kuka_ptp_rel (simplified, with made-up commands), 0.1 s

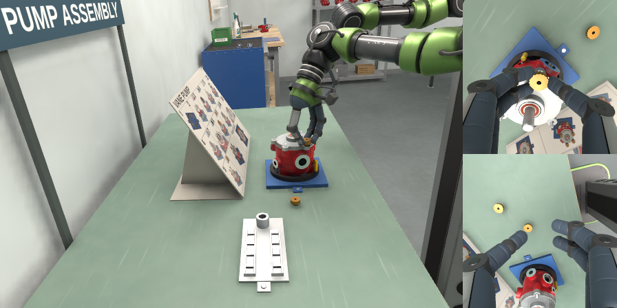R joints -25 -35 128 -23 -59 -142, 295 -163 1011, 0 0 -100, -99 12 0, 30, tips 0 -24 146, 12 23 147, -12 23 146. L joints -36 -21 114 -40 -90 -96, 323 131 977, -1 0 -100, 65 76 0, 15, tips 0 17 144, 12 -15 146, -12 -14 146. Torso joints 842. Base. Camera 280 959 1319, 26 -87 -41, -97 -24 -9

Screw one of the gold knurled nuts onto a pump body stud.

L: PTP_REL {A1 2.14, A2 -1.77, A3 1.06, A4 4.75, A5 8.21, A6 -11.50}
L: GRIP(0.0)
L: SET_thumb({thumb_x 0.0, thumb_y -1.6, thumb_z -0.8})
L: SET_index({index_x 0.0, index_y 1.9, index_z -0.9})
